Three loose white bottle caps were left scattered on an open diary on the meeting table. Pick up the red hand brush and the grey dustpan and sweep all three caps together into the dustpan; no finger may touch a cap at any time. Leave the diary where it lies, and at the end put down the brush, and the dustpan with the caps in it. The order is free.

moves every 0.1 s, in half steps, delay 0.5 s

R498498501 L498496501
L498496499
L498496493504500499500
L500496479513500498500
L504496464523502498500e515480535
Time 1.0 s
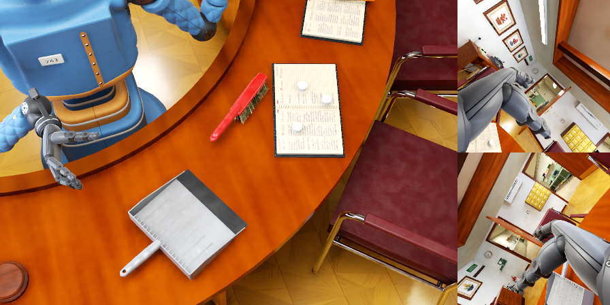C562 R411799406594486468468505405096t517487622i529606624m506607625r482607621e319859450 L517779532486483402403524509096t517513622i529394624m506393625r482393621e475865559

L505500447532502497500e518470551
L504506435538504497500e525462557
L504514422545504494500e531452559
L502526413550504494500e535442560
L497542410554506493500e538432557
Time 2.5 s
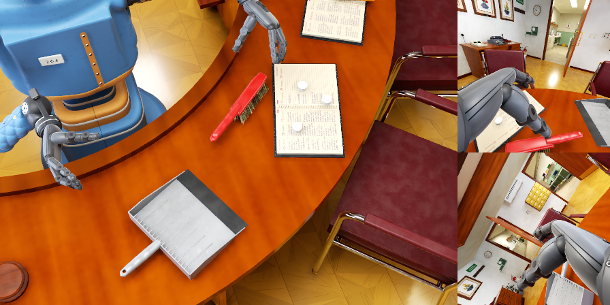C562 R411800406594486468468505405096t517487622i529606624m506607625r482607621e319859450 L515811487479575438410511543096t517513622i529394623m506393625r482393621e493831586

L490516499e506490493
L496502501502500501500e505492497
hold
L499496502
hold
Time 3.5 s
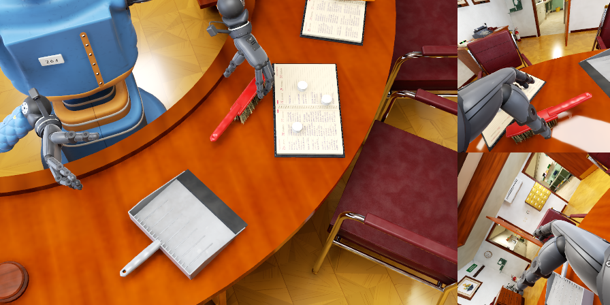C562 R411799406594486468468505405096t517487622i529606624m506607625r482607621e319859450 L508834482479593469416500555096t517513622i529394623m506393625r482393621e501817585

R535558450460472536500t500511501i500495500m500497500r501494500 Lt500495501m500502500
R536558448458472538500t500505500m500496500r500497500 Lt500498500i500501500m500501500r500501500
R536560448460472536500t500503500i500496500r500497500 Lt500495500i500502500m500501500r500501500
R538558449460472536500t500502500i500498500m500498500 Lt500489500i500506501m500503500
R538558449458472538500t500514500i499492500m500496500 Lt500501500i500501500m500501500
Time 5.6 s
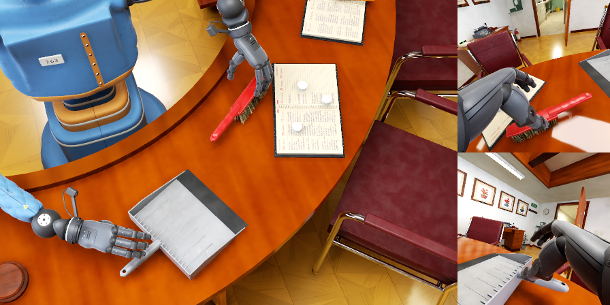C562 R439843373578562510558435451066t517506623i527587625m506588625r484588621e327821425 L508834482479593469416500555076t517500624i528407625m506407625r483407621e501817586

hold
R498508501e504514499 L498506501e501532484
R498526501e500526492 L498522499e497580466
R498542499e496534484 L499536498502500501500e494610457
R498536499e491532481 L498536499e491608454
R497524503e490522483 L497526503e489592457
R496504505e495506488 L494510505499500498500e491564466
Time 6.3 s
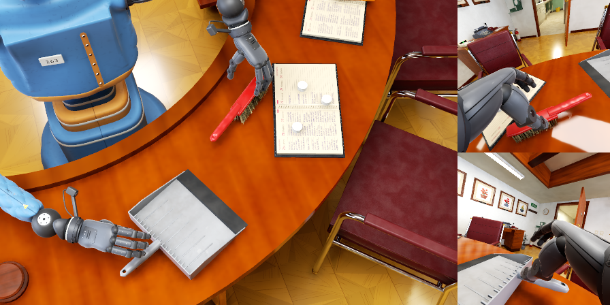C562 R439843373578562509558435451066t517506623i527587625m506588625r484588621e326820424 L508834483479593469416500555076t517500624i528407625m506407625r483407621e501817586

R497492503e501496496 Le495530480
Re506496500 L497496503
hold
hold
R506514493t500503500i500499500m500498500r500499500 L499520504i500501500m500502500r500502500
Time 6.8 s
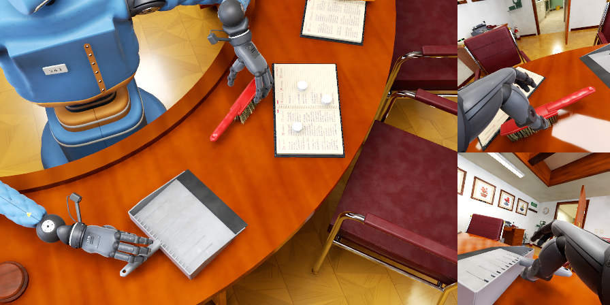C562 R439853373578562510558435450066t517506623i527587625m506588625r484588621e324828421 L508842482479593469416499555076t517500624i528407625m506407625r483407621e498843576

R515532485t500506500i500496500m500495500r500495500 L498542506499502502500t500496500i500504500m500505500r500505500
R520540481t500506500m500495500 L498550506m500505500
R519536478t500505500i500496500m500495500r500495500 L499544504i500504500m500505500r500505500
R516528482t500505500i500496500m500495500r500495500 L497536503t500496500i500504500m500505500r500505500
R510520486i500496500m500495500r500495500 L497528503i500504500m500505500r500505500
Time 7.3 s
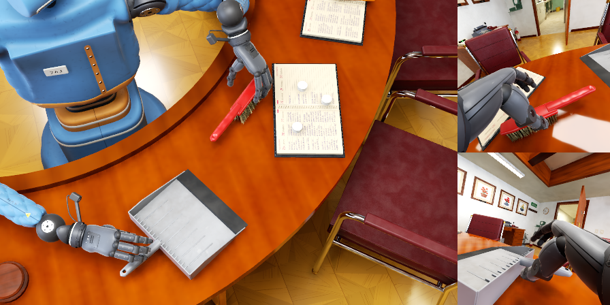C562 R439852373578562509558435451066t517506623i527587625m506588625r484588621e323827420 L508843482480593469416500555076t517500624i528407625m506407625r483407621e497847573

R505512491t500504500i500495500m500495500r500495500 L498518501t500496500i500504500m500505500r500505500
R501506496t500503500i500495500m500495500r500495500 L498508501t500496500i500504500m500505500r500505500
Rt500504500i500495500m500495500r500495500 L498500501i500504500m500505500r500505500
Ri499495500m500495500r500495500 L498498501t500496500i500505500m500505500r500505500
Rt500503500i499494500m500495500r500495500 Lt500496500i500505500m500505500r500505500
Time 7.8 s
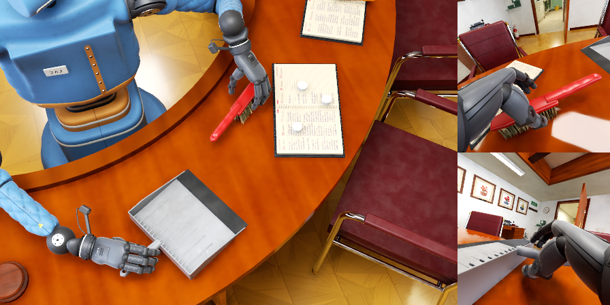C562 R444861368578562510558435451052t517513623i527582625m506581625r484582621e337832424 L508855483479593469417499555066t517495624i527413625m506414625r484414621e489854577

R499498502t500503500i499494500m500495500r500495500 Lt500496500i500505500m500505500r500505500
R499500502t500504500i499494500m500495500r500495500 Lt500496500i499505500m500505500r500505500
R499498502i499494500m500495500r500495500 Lt500496500i499505500m500505500r500505500
R496498501t500504500i499494500m500495500r500495500 Lt499495500i499506500m500505500r500505500
R498498501t500504500i499494500m500495500r500495500 Lt499495500i499506500m500505500r500505500
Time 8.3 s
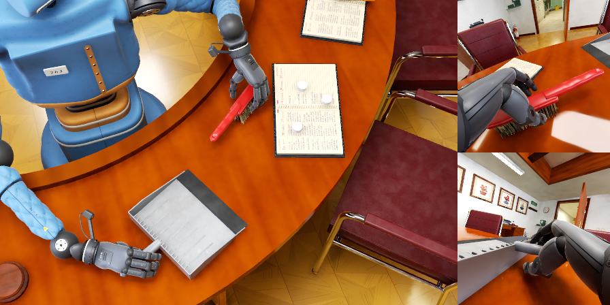C562 R445864366578562510558435451039t517518623i526575625m506573625r485574621e343832425 L508858483479593469417499555053t517490624i527419625m506422625r485421621e487855578

Rt500504501i499494500m500495500r500495500 Lt500495500i499506500m500500499r500505500
R499498502t500504501i499493500m500495500r500495500 Lt500499500i499506500m500499500r500505500
Rt500505500i499493500m500495500r500494500 Li500504500r500501500
Rt500507500i499493500m500494500r501494500 Lt501488497i500506498m500504499r500502499
Rt500507499i500498499m500494499r501494500 Lt502475494i499510496m500507498r500503499
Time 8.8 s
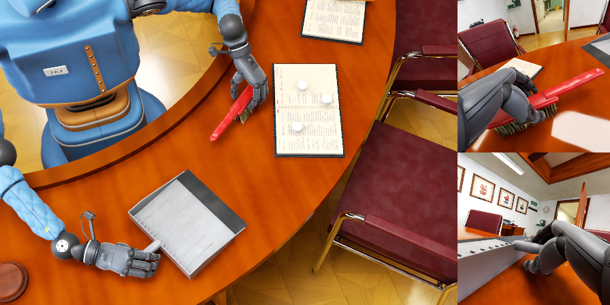C562 R446864366578562510558435451026t517523623i525565625m506566625r486566621e345832426 L508858483479593469417499555039t517484624i526427625m506430625r485429621e487855578

Rt500506500m500494500r501494500 Lt503468491i499515495m500509497r500504499
Rt500506498i499493498m500499499r501492500 Lt503471492i499516495
Rt501515495i499488496m500498498 Lt503471492i499517495
Rt503523490i499482493m500496497
Rt503524489i499484492m500495497
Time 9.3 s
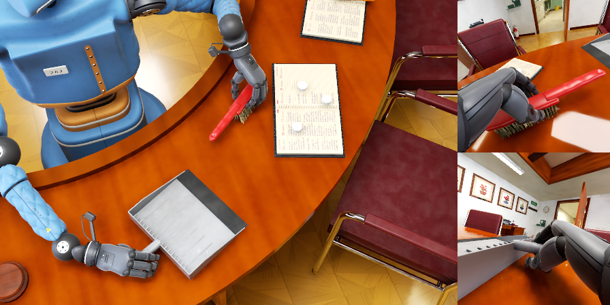C562 R446865365578562510558435451010t517530624i524556626m506557625r487557621e348832427 L508858483479593469417499555033t517482624i525433625m506431624r486433621e487855578

Rt503520491i499485493m500496498
Rt503518492
Ri499485493 L498486501500496500500
Ri499484493 L498468501500492500500
Rt504519492 L501452502499486498500
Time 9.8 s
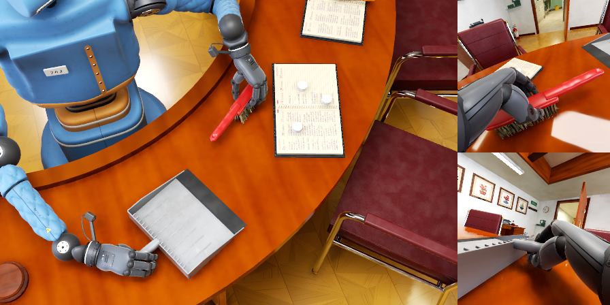C562 R446865365578562509558435451000t517539622i524550624m506551623r487548621e347832427 L508858483479593469417499555031t517479624i525433625m506432624r486433621e487855578

L509442505500480500500
L521442508500476500500
L533448509500474500500
R494484505 L546460513500470500500
R496464507 L560474517500468500500
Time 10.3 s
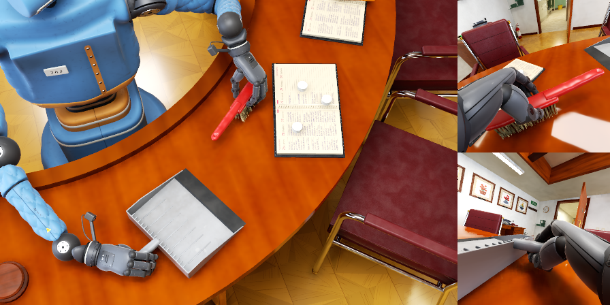C562 R446865365578562509558435451000t516541621i524549624m506549622r487548621e347832427 L508854483480593468414499552031t517479624i525433625m506432624r486433621e489854577

R497448512501502498500 L563488518500470500500
R500444527501506498500 L558496515501474498500
R502448536502510499500 L552498513501478498500e510482503
R506456550502514499500 L550498513500478500500
R509470569503518497500 L554500516500478500500
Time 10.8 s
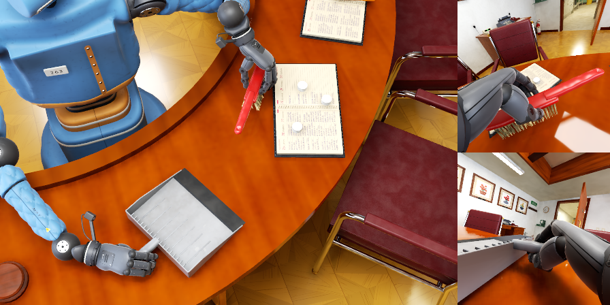C562 R446864365578562509558435451000t516541621i524549624m506549622r487548621e346832426 L518842485488592464404499529031t517479624i525433625m506432624r486433621e497848572

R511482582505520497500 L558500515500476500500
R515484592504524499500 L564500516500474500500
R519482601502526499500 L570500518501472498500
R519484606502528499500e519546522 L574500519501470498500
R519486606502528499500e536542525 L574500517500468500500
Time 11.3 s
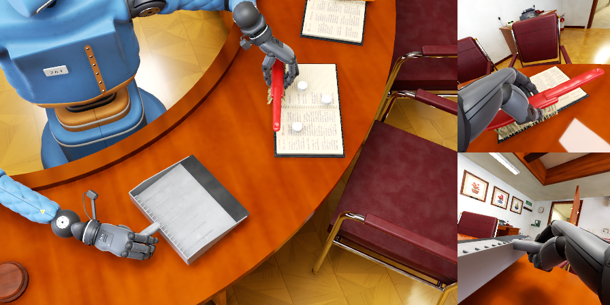C562 R447852374578562502553435446000t516541621i524549624m506549622r487548621e331828421 L534842489497592462400499506031t517479624i525433625m506432624r486433621e500844572

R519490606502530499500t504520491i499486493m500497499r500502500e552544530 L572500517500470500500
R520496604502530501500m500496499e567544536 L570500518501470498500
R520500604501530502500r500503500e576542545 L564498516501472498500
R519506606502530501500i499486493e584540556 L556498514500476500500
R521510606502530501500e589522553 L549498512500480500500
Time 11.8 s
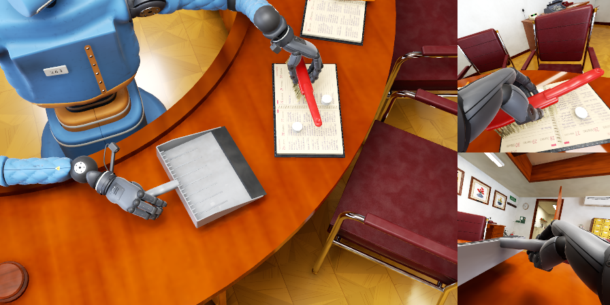C562 R452848399577562484538436433000t516542621i524549624m506550622r487548621e327838424 L554844493506593463402499480031t517479624i525433625m506432624r486433621e502841570

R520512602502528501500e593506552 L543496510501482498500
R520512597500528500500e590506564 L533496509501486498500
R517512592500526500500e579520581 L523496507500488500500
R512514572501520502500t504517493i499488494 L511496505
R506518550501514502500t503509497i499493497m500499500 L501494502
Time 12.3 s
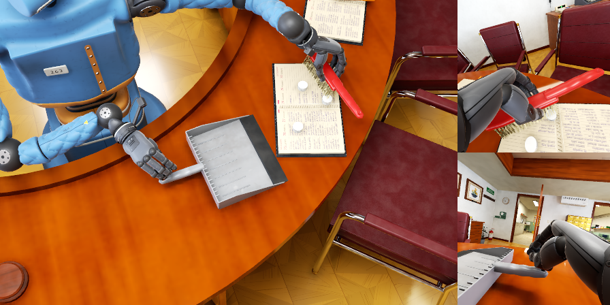C562 R458849426570563465518438424000t515543620i524549624m506550623r487551621e344850435 L572845497515593466410498456031t517479624i525433625m506432624r486433621e507834566

R503512526500508500500t502501500i500498499m500501501
R501504511500504500500t501495501i500501500m500503501
R499500504m500502501
hold
Rt501503499i500497499m500499500
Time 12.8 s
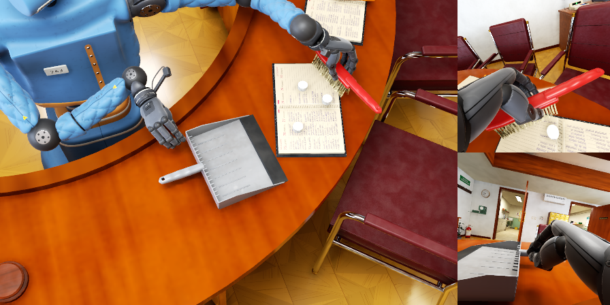C562 R462853449560563451501438421000t515543621i524549624m506550623r487551621e365853453 L580846499518593468415498447031t517479624i525433625m506432624r486433621e510829564

Rt502514495i499492497m500496498
Rt500498501i500502501m500499500
Rt500497502m500500501
Rt500497502
R496496499t500500501
Rt500502500
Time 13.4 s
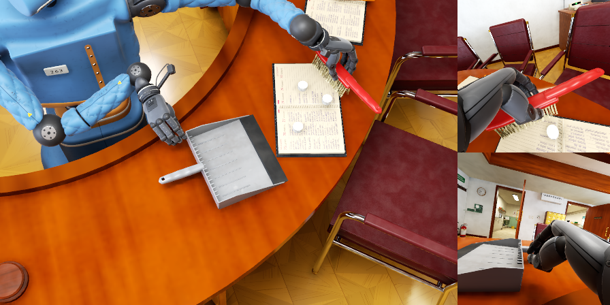C562 R463854451558564449498439421000t516538622i524550624m506552624r487551621e368854457 L580845499518593468415498447031t517479624i525433625m506432624r486433621e510829564

Rt501503500
Rt501503500
Rt501503501i500499500
Rt501506498i500494498m500498499
Rt502513495i499490496m500496498r500501500
R497496495500496500500t501505497i500499499m500503500r499507501
R495494488498490499500t500484502i501515502m500520502r498517502
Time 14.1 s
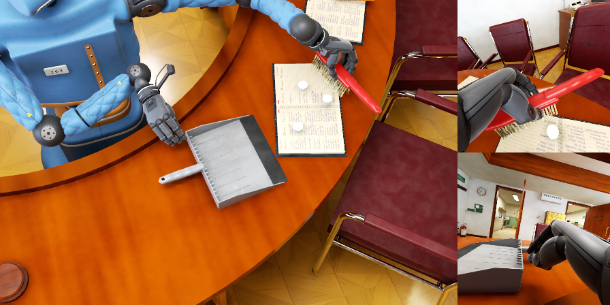C562 R463854451558564449498439421000t516539623i524552625m506551625r487551621e368854457 L580845499518593468415498447031t517479624i525433625m506432624r486433621e510829564

R495492482498486499500t500469502i503533501m500532503r497533500
R497490480498486499500t500468501i503528500m500530499r498526499 Lt502471491r500505498
R498490479498484499500t500478499i502516499m500517498
R498492477498482499500i501510499m500508498r499508499
R498492477498480499500
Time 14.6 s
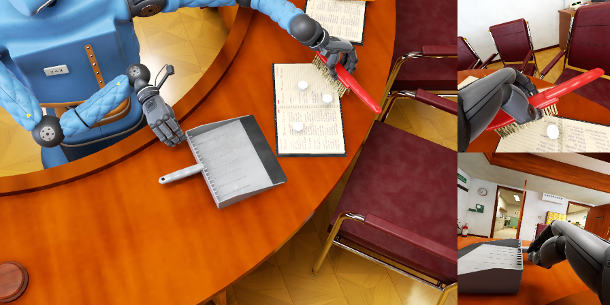C562 R463854450559564451500439421000t516541622i524553625m506553625r487555622e367854456 L580845499518593468415498447031t517479624i525433625m506432624r486433621e510829564

R498494477498480499500
R501494475498480499500e469484464
R503494474498480499500e473480465
R504496478498480499500e473482469
R504496480498480499500
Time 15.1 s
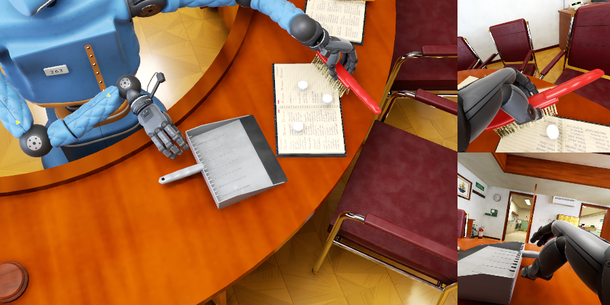C562 R463853444566563459512437423063t516507624i527585625m506587625r484587621e360854448 L580845499518593468415498447030t516479623i525433625m506432624r486434621e510829564

R506496481498482499500
R505498483498484499500
R504498487498486499500
R503498488498490499500
R502496492501494498500
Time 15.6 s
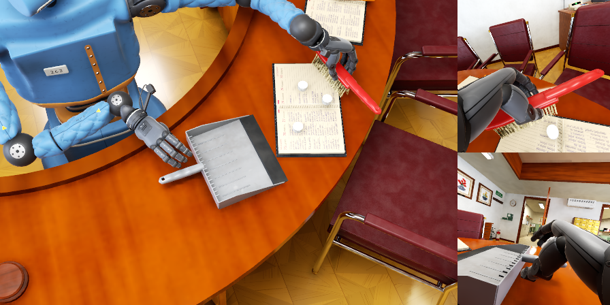C562 R464852438573562471526436428066t516506624i527588625m506588625r484588621e352850439 L580845499518593468415498447030t516479623i525433625m506432624r486434621e510829564

hold
R498498499500498500500
R498498501
hold
hold
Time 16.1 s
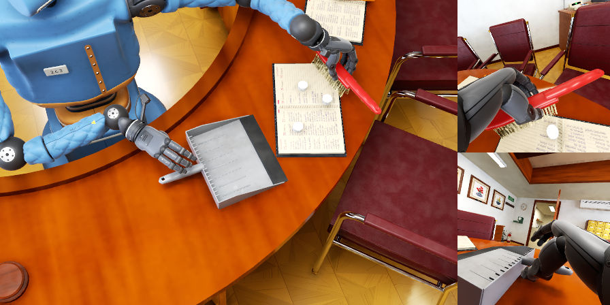C562 R467852434576562480535435433066t516506624i527588625m506588625r484588621e347847435 L580845499518593468415498447030t516479623i525433625m506432624r486434621e510829564

R501512488t500502500m500498500r500499500
R505528474t500505500i500497500m500495500r500496500e499504502
R507534469t500505500m500495500e501504504
R506532471t500505500m500495500r500496500e503506505
R505528476t500504500i500497500m500495500r500495500
R503520482t500504500m500495500r500495500
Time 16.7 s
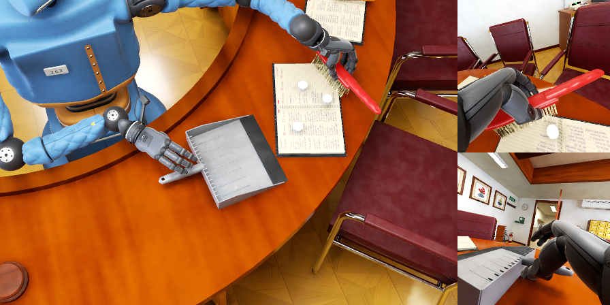C562 R467852434576562481536435433066t516506624i527588625m506588625r484588621e347846434 L580845499518593468415498447030t516479623i525433625m506432624r486434621e510829564

R501510488t500504500i500497500m500495500r500495500
R500506494t500504500i500497500m500495500r500495500
Rt500504500i500496500m500495500r500495500
Rt500504500i500495500m500495500r500495500
R498498499t500504500i500495500m500495500r500494500
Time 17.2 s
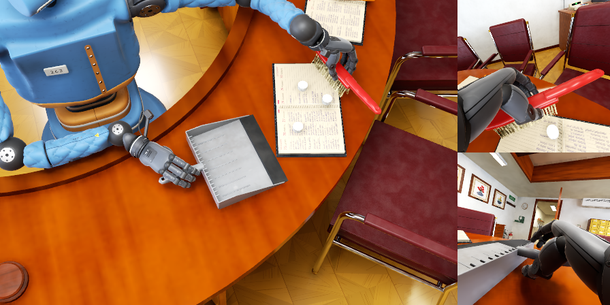C562 R469861427576562481536435433054t517512624i527585625m506581625r484583621e347848435 L580845499518593468415498447030t516479623i525433625m506432624r486434621e510829564

Rt500504500i499494500m500495500r501494500 Lt504471492r500504499
R498498499t500504500i499494500m500495500r501494500
R498500499t500504500i499493500m500495500r501494500
R498500499t500504500i499493500m500495500r501494500
R498498499t500504500i499493499m500495500r501494500
